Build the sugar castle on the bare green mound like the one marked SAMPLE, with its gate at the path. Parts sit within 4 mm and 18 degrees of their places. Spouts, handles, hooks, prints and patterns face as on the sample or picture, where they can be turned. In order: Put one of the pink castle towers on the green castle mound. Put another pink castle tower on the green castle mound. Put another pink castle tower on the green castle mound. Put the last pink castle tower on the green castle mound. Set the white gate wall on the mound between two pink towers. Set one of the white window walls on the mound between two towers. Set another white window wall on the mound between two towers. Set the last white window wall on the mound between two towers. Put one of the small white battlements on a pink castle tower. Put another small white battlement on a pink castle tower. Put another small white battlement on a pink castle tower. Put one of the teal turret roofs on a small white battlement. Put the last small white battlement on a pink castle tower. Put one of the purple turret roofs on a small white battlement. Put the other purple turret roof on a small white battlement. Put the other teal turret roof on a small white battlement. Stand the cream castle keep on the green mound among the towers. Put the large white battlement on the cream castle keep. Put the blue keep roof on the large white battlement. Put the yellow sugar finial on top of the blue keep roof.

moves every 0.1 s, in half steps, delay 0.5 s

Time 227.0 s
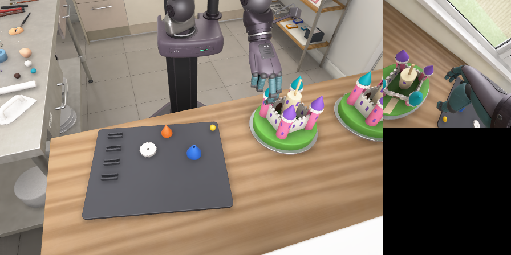C549 R541629386500600501522501403063t515508625i524586626m506586625r490540566l479539560e505545490

R360548470
R360548470
R360546470500502500500
R362546470
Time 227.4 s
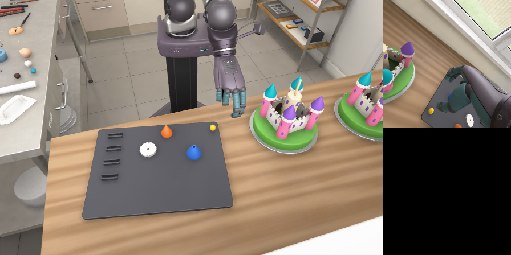C549 R519637381500600500522500402063t515508625i524586626m506586625r490540566l479539560e497545485

R363546470498502500500e432526453
R366546471
R372546473
R388546478
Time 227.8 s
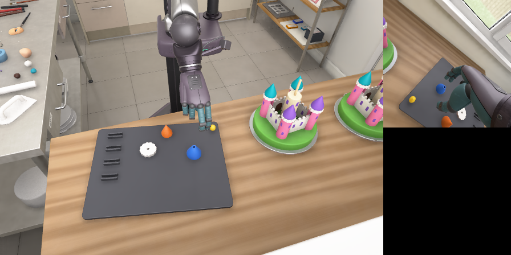C549 R496645376500600501521501402063t515508625i524586626m506586625r490540566l479539560e487547478

R406544481500502500500
R435540487
R461534493
R482524497
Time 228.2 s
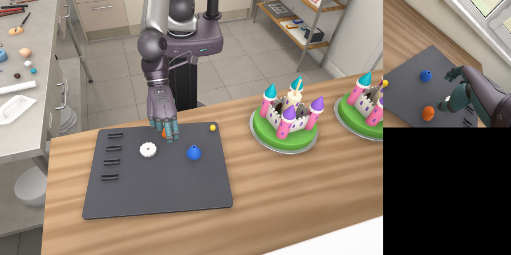C549 R475652371500600500520500402063t515508625i524586626m506586625r490540566l479539560e475552471

R492512501
hold
hold
hold
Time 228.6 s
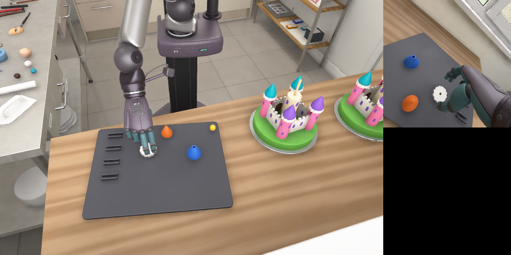C549 R462659368500600500519500402063t515508625i524586626m506586625r490540566l479539560e467557466

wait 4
R502500502
hold
hold
hold
R500516504
R500532504
R500544504
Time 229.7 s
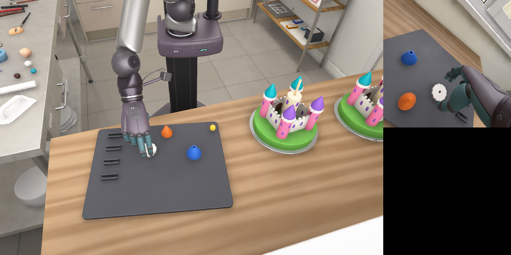C549 R461661368500600500519500402063t515508625i524586626m506586625r490540566l479539560e466557465

R500540502
R500528502
hold
hold
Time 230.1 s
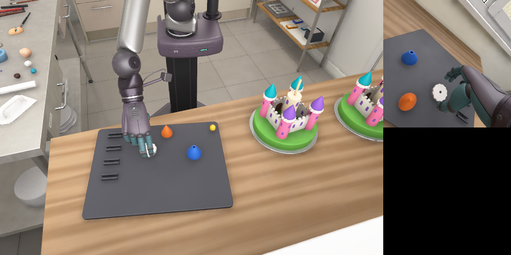C549 R462663368500600500519500402063t515508625i524586626m506586625r490540566l479539560e465558464

hold
Rt500504500i500497500m500495500
hold
hold
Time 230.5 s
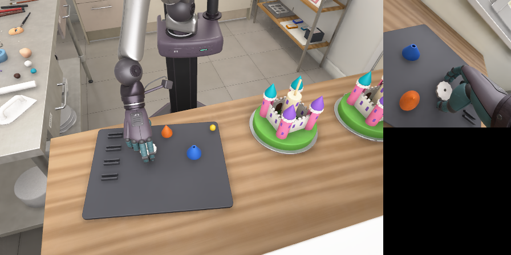C549 R462668368500600500519500402063t515508625i524585626m506586625r490540566l479539560e463560462

Rt500504500i500496500m500495500
Rm500495500
Rt500504500i500496500m500495500
Rt500504500i500496500m500495500
Rt500504500i500495500m500495500
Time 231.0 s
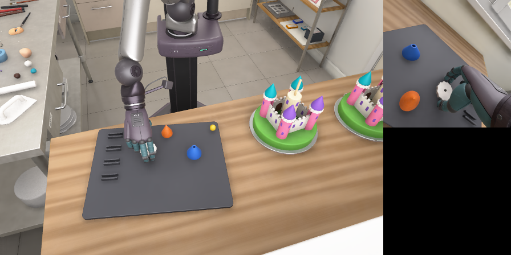C549 R462668368500600500519500402058t515510625i524584626m506582625r490540566l479539560e463561462

Rt499500500i500495500m500498500
Ri500494500m500501500
Ri500494500
Ri500493500
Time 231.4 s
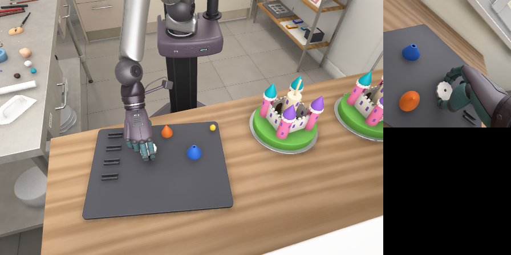C549 R462668368500600500519500402051t515513625i524581626m506576625r490540566l479539560e463561462

Ri500493500
R498502504i500492500
Rt501504500i499496499m500498500
Rt501509499i499496498m500496499r500500498l500500499
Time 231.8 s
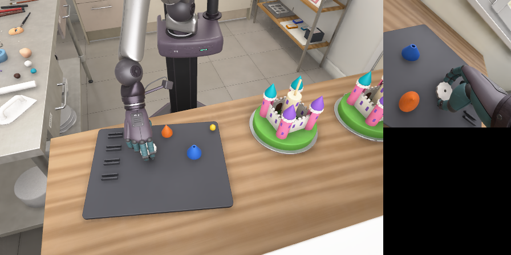C549 R462668368500600500519500402049t515512625i524577626m506575625r490540566l479539560e463561462

Rt501514498i499494498m500495498r500500497l501500497
hold
R500498502t501513499i499492499m500495499r500500497l501501497
R502484504r500500497
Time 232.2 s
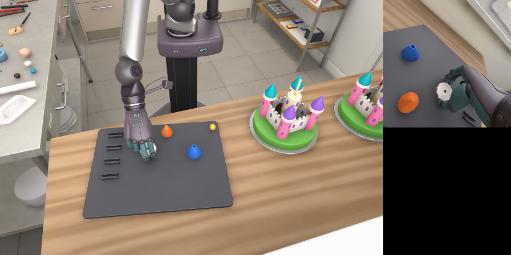C549 R462668368500600500519499402048t514511625i525572626m506576625r490540566l479539560e463561462

R508464503l500500498
R525442508500498500500r500500497l500500498
R549428513
R576422521500496500500r500501497l500501498
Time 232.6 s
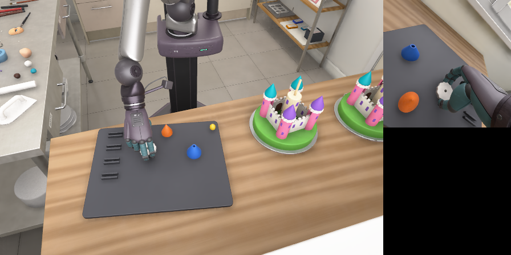C549 R462668368500600500519500402045t515514624i524573625m506574625r490540563l479539557e463561462

R600422525
R618426530500496502500r500501498l500501498
R629432531
R633436533500496500500
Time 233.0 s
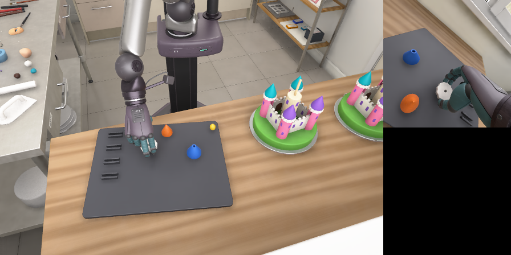C549 R464663369500600500520500402045t515514625i524572626m506574625r490540560l479540554e465558464

R633438533r500501499l500501499
R633438535500496500500
R633438535500496500500
R633438535r499501499
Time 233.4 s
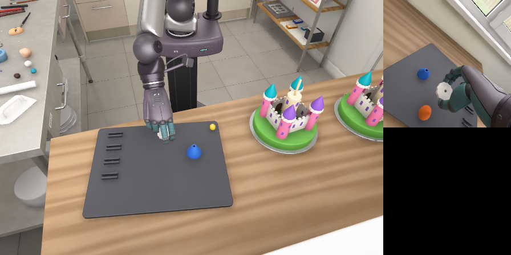C549 R483650373500600500522500402045t515513625i524572626m506574625r490541557l478541552e479550473

R631438533500496500500
R631438533
R633438533500496498500
R633438533
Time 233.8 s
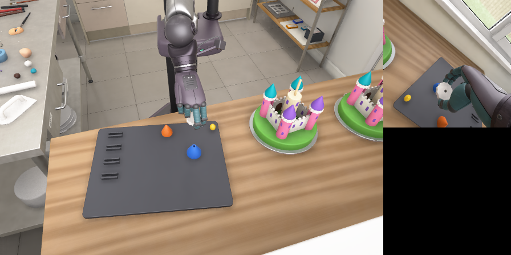C549 R504640377500600500524500403045t515514625i524572626m506574625r490542556l478542551e490546481

R633438533500496498500
R633438533500496500500
R631440535500496500500
R629444533e547508511
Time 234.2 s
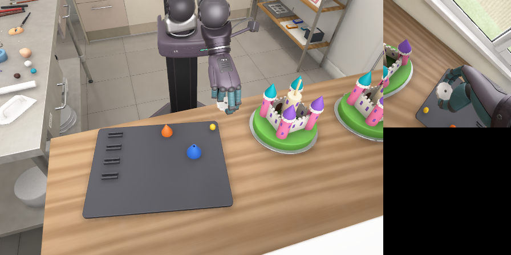C549 R523631382499600500525500403045t515514625i524572626m506574625r490542556l478542551e496544486

R625450533500496500500e549512507
R612466530
R596482525
R568504519
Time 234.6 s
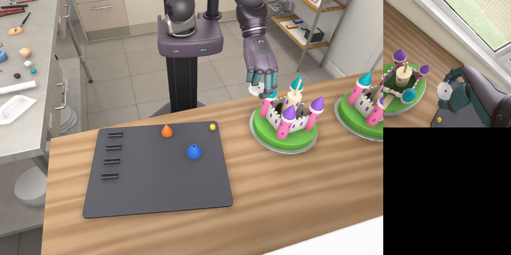C549 R548620387500600500528500404045t515514625i524572626m506574625r490542556l478542551e504544491

R541516511
R519516507
R504510504
hold
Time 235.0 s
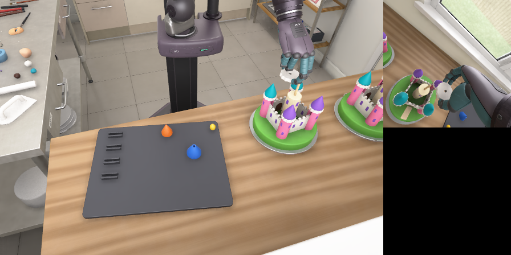C549 R567614391499600500529500404045t515514625i524572626m506574625r490542556l478542551e511546492

hold
hold
R498498502
hold
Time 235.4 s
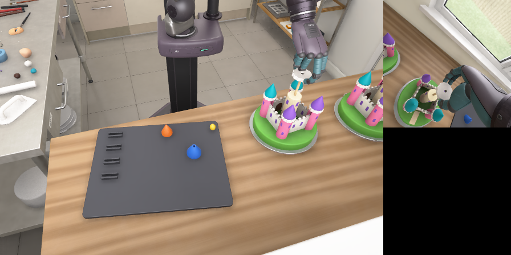C549 R573617392500600500529500404045t515514625i524572626m506574625r490542556l478542551e514548491

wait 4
R496498502
hold
hold
R496502500498500496500
R498508500497500492500
R498518500
R498522502
R496518502
R496510502
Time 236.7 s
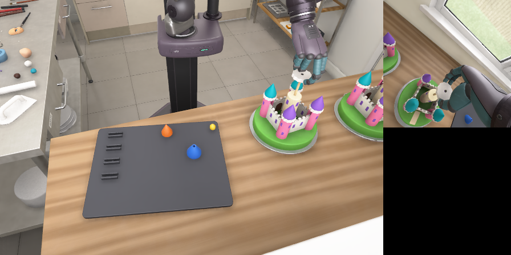C549 R573617392500600500529500404045t515514625i524572626m506574625r490542556l478542551e514547491

hold
hold
hold
R498512502
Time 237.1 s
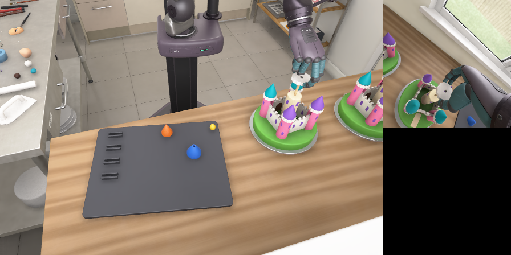C549 R573620392503600499529498404045t515513625i524572626m506574625r490542556l478542551e514547491

R498526502
R498540502
R498548502
R498548502
R498544502
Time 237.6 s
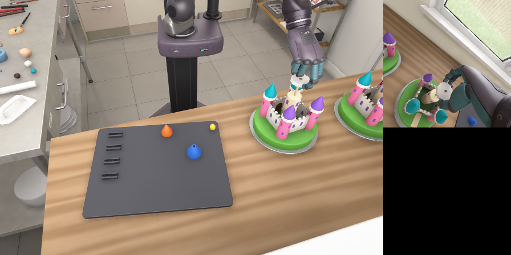C549 R573621392503600499529498404045t515513625i524572626m506574625r490542556l478542551e514547491

R496536502
R496528502
hold
R498506500
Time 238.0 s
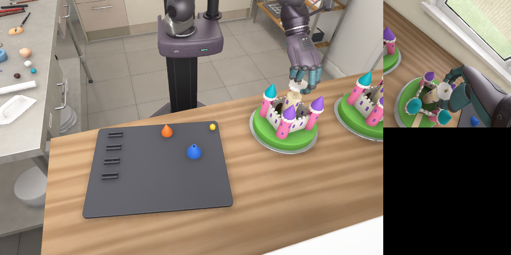C549 R573628392503600499529498404045t515513625i524572626m506574625r490542556l478542551e516549490

hold
hold
hold
Rt500510499i499495499m500497499
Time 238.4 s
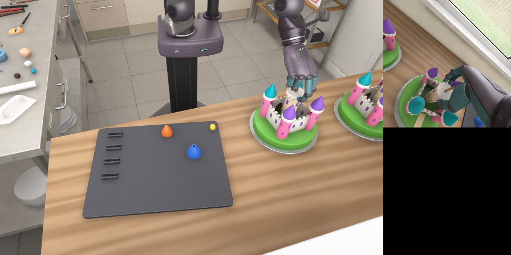C549 R573634392503600499529498404045t515513625i524572626m506574625r490542556l478542551e517549488

R496502502t500503500i500498500m500499500
Rt500499500i500501500m500501500
Rt500497500i500503500m500503500
Rt500495500i500505500m500505500
Rt500491499i500514499m500511500r500500503l501498503
Rt500496500i500511500m500509500r500499503l500499503
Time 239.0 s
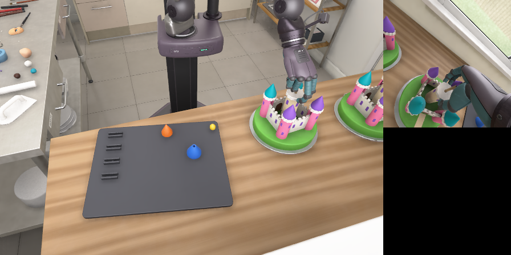C549 R573634392503600499529498404045t515513625i524573626m506574625r490542556l478542551e517550488

R498496502t501500500r500498507l500499504
R498494502i499501500r500500504l500499502
R498480502t500502500r500500503l501498504
R498462502r500500502
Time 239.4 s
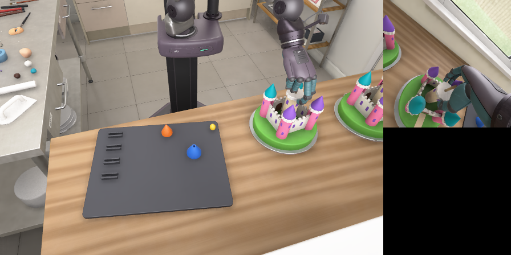C549 R573634392503600499529498404058t515507624i524580626m506580625r490542556l478542552e517550488

R498434502r500500502l501499504
R492420499r500500502l501500502
R461434487r500500502
R424464473
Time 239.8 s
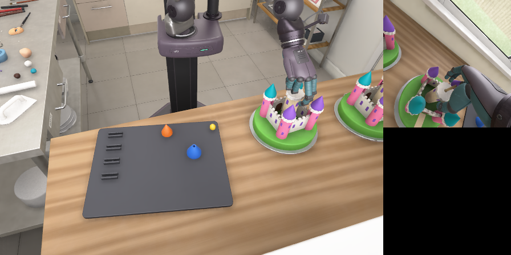C549 R573634392503600499529498404064t515507624i524586625m506586625r490541562l478540556e517549488

R391502464r500499501
R377528457500500502500
R370542455
R370548455
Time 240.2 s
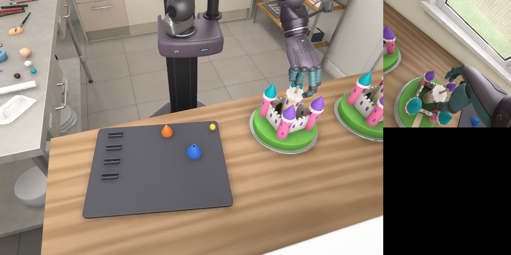C549 R572623392503600499529498404064t515507624i523586625m506586625r490541565l479539559e514548490

R368550455
R368550455500500502500
R368550455
R368552455
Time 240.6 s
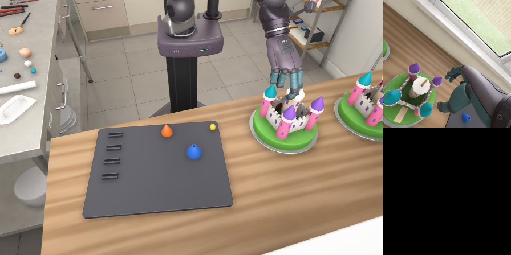C549 R553626385502600499529498404064t515507624i523586625m506586625r490540566l479539559e507546488

R368552455
R370552455500500502500
R375556459
R385558460
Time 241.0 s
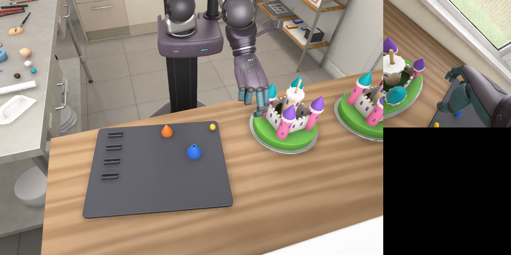C549 R533634378501600499529499404064t515507624i523586625m506586625r490540566l479539559e499547482

R403562467
R426562475
R453554485
R473542494
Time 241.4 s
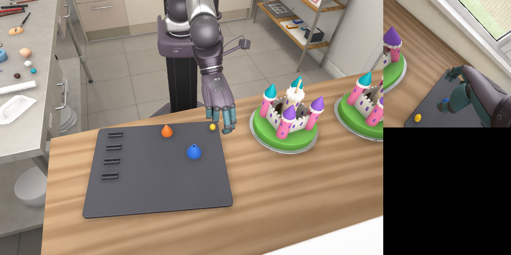C549 R512643371501600500530500404064t515507624i523586625m506586625r490540566l479539559e490550474

R486526499
hold
hold
hold
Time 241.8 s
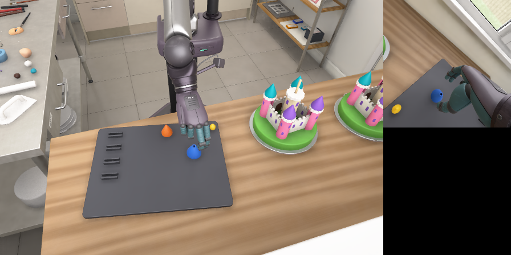C549 R499653366501600500530500404064t515507624i523586625m506586625r490540566l479539559e482554466

R500500502
hold
hold
hold
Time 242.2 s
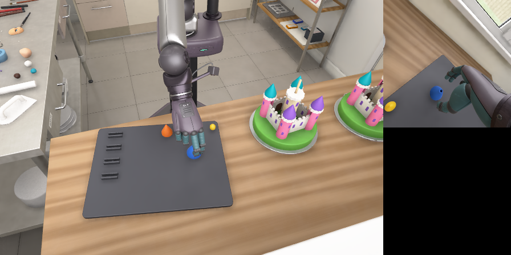C549 R497656365500600500530500404064t515507624i523586625m506586625r490540566l479539559e481555465

R498514502t500504500i500496500m500496500
R498530502t500505500i500498500m500498500
R500550502t500503500i500497500m500497500
R500558502t500504500i500498500
R500554502t500499500i501500500m500500501
R500542502t500499500i500499500m500499500
R498524502t500499500
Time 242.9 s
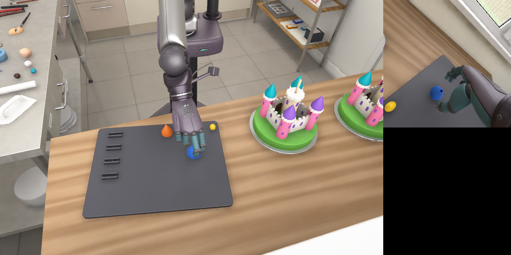C549 R497657365500600500530500404060t515509624i523584625m506584625r490540566l479539559e480556464

Rm500499500
hold
R500500502
hold
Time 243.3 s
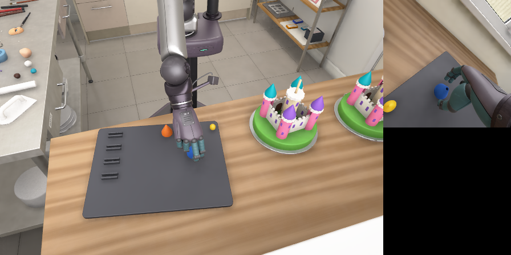C549 R497666365500600500530500404056t515512624i524583625m506583626r490540566l479539559e478560459

Rm500501500
hold
Rt500505500i500495500m500495500
hold
Rt500505500i500495500
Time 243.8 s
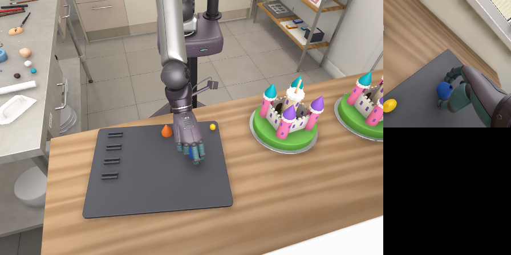C549 R497668366500600500530500404056t515511624i523582625m506582625r490540566l479539559e478560459

Rt500504500i500495500m500495500
Rt500504500i500495500m500495500
Rt500504500i500495500m500495500
Rt500505500i500495500m500495500
Rt500501500i500495500m500495500
Rt500502500i500499500m500499500
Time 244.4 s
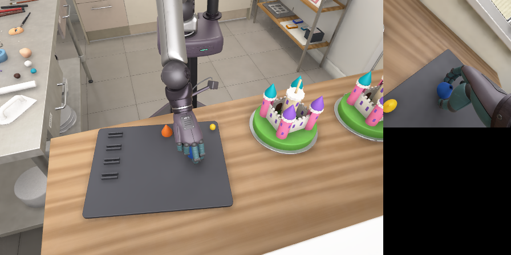C549 R497668366500600500530500404047t515515624i523576625m506577625r490540566l479539559e478560459

Rt501507499i500498499m500498499r500500499l500500499
Rt501513498i500496499m500497499r500500497l500500498
Rt501514498i499495499m500496498l501500497
R498498502i499493499m500494498r500500497
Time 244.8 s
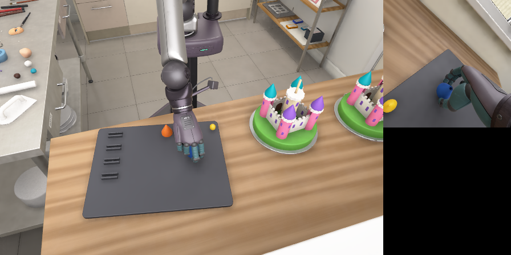C549 R497668365500600500530500404040t515516625i524571626m506571626r490540566l479539559e478560459

R502486502t501513498r500500497l501501497
R510470505
R529450512t501509499i500495499m500496499r500500497l500500498
R548438521r500501497l500500498
R570428529
R589424536500500502500r500501498l500501498
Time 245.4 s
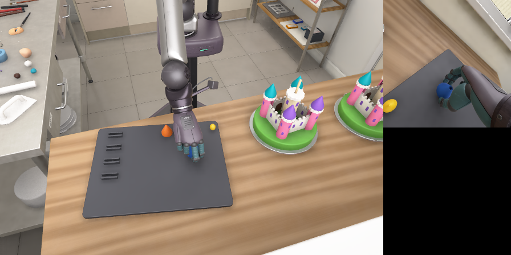C549 R497668366500600500530500404038t515518624i524571625m506571625r490540563l479539557e478560459

R601420539
R605418543
R607418542r500501499l500501499
R607418544
